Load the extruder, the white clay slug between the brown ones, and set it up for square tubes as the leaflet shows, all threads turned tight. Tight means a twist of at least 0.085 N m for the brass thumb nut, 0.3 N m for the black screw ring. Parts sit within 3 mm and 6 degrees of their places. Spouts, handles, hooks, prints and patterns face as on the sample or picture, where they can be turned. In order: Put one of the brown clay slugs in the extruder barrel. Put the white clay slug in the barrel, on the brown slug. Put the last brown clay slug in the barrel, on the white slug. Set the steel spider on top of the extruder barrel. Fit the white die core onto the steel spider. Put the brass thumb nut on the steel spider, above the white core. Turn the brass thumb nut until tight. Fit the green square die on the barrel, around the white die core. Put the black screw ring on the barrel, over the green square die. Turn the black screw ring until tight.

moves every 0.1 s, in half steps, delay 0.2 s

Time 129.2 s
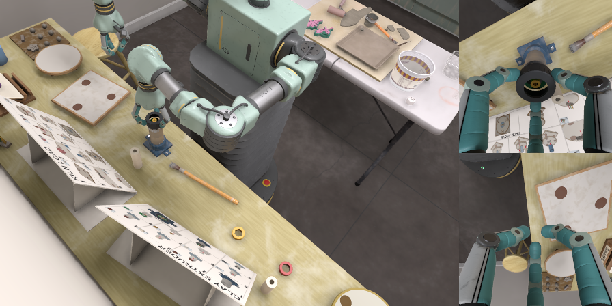C556 R419700489500600500402500479020t500482646i516509647m484509647e417643559 L461713421501600500580499440049t500533646i528484646m472484646e513662375

hold
hold
L504500500500526500500t500488496i487509495m515509494
L504500500500554500500
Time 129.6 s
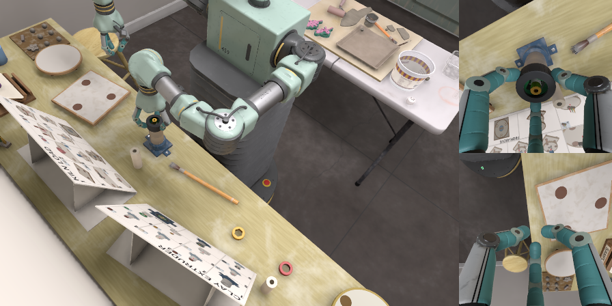C556 R419700489500600500402500479020t500482646i516509647m484509647e417643559 L461715421500600500580499440049t500533646i528484646m472484646e513662375

L504500500500590500500
L504500500500614500500
L504500500500630500500
L504498500500634500500
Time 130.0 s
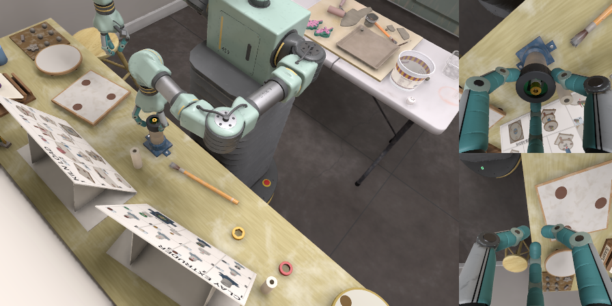C556 R419700489500600500402500479020t500482646i516509647m484509647e417643559 L461715421500600500555499417049t500533646i528484646m472484646e514659375

L504500500500636500500
L504498500500636500500
L504498500502636498500
L504498500500636498500
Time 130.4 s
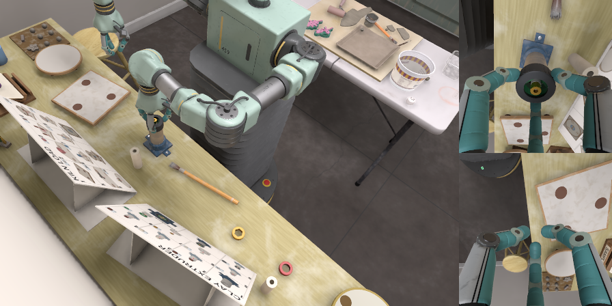C556 R419700489500600500402500479020t500482646i516509647m484509647e417643559 L461715421500600499478499402049t500533646i528484646m472484646e514652375

L502500500500636500500
L504500500500636500500
L504498500502636500500e498484504
L504498500502636498500
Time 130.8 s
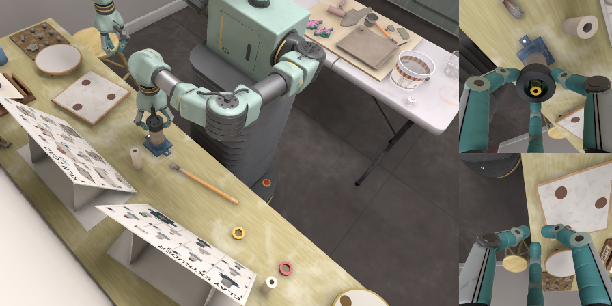C556 R419700489500600500402500479020t500482646i516509647m484509647e417643559 L461715421500600499414500449049t500533646i528484646m472484646e514647376

L502498500502636500500
L502498500500636500500
L502498500500636500500
L502498500500636500500
